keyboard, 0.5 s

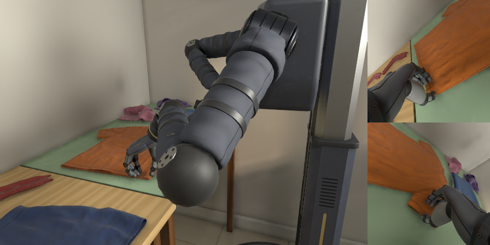R 28 386 962, -1 100 0, -75 0 66, 28, tips 15 25 125, 21 69 125, 4 69 125, -12 68 122, -28 70 109. L -133 386 718, -1 100 0, 94 1 -33, 28, tips 15 -25 124, 21 -68 126, 4 -68 125, -12 -69 122, -27 -70 109. Base. Camera 1201, -1 31 95, 100 4 0

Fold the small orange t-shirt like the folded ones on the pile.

R> a4 r1 w3 x17 thumb 0 7 0 index 0 -8 0 middle 0 -7 0 ring 0 -8 0 little 0 -8 0 L> a5 r2 w2 x15 thumb 0 -6 0 index 0 8 0 middle 0 7 0 ring 0 8 0 little 0 8 0
